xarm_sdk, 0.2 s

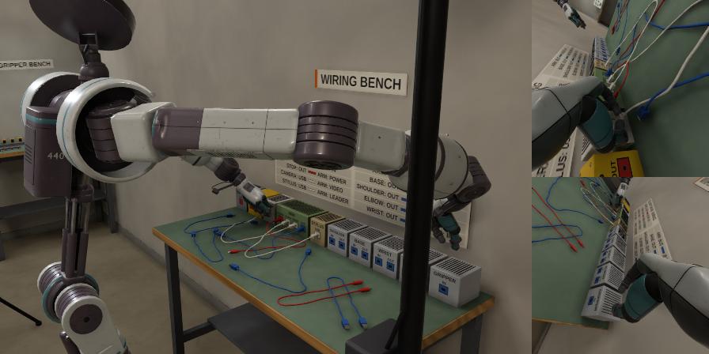R 762 -583 207, 37 -10 -92, 27 96 0, 14, tips 21 34 153, 23 83 155, 8 54 93. L 775 269 43, 54 0 -84, -6 100 -4, 2, tips 25 -42 133, 27 -73 135, 9 -56 78. Base. Camera -370 -1276 739, 58 77 -27, 80 -60 -2
right.set_servo_cartesian([761.9, -582.8, 206.7, -179.9, 22.6, 164.4])
right.set_gripper_position(101)
right.move_thumb(21.5, 33.9, 153.3)
right.move_index(23.1, 82.5, 154.7)
right.move_middle(8.3, 54.2, 92.5)
left.set_servo_cartesian([774.7, 269.1, 42.9, -177.1, 32.7, -175.1])
left.set_gripper_position(14)
left.move_thumb(25.0, -42.1, 133.4)
left.move_index(27.3, -72.9, 135.4)
left.move_middle(9.1, -56.0, 78.3)
base.move(0.0, 0.0, 0.0)

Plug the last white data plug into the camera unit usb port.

right.set_servo_cartesian([761.9, -582.9, 206.5, -179.9, 22.5, 164.4])
right.move_thumb(21.5, 34.4, 153.3)
right.move_index(23.0, 82.4, 154.6)
right.move_middle(8.1, 54.4, 92.0)
left.set_servo_cartesian([775.7, 269.4, 40.0, -177.1, 32.8, -175.1])
left.set_gripper_position(0)
left.move_thumb(26.0, -53.1, 128.4)
left.move_index(29.3, -61.9, 128.5)
left.move_middle(9.0, -56.0, 78.2)
